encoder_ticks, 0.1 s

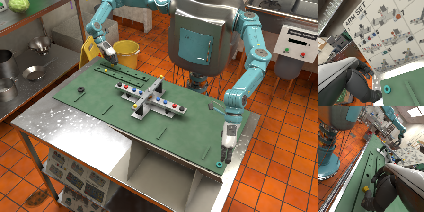R joints 63 87 -70 99 123 -63 -77, 390 -406 39, 0 1 -100, 26 97 1, 14, tips 17 26 106, 17 68 107, 6 43 74. L joints 93 31 -84 38 64 -59 36, 719 388 100, 0 0 -100, -92 -38 1, 49, tips 15 -15 124, 21 -79 126, 4 -79 125. Torso joints 309. Base. Camera 1410 473 978, -63 -34 -70, -49 87 1
2765,3033,1251,3169,3451,1331,1176,14,17,26,106,17,68,107,6,43,74,3104,2397,1098,2482,2775,1382,2455,49,15,-15,124,21,-79,126,4,-79,125,309,0,0,2048

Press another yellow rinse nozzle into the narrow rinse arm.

2762,3032,1249,3166,3448,1335,1173,15,17,26,106,17,69,108,6,43,74,3104,2397,1096,2485,2773,1382,2457,48,15,-15,124,21,-78,126,4,-79,125,309,0,0,2048
